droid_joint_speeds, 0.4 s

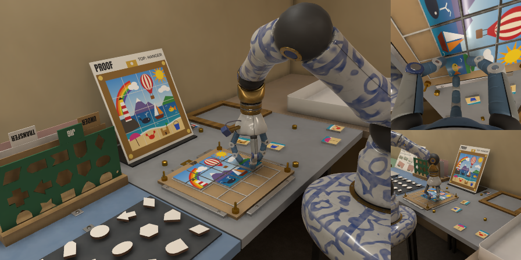R joints -75 48 -81 126 57 61 -1, 407 77 857, 0 0 -100, 79 -62 0, 45, tips 0 -29 147, 27 16 147, -27 16 147. Torso joints 465. Base. Camera -178 769 1321, 71 -59 -37, -66 -75 -6

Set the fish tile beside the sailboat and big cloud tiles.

[0.03, 0.02, 0.05, 0.01, 0.04, -0.04, -0.02, 0.78, 0.000, 0.000, 0.000, 0.000, 0.000, 0.000, 0.000, 0.000, 0.000, 0.000, 0.000, 0.000, 0.000]
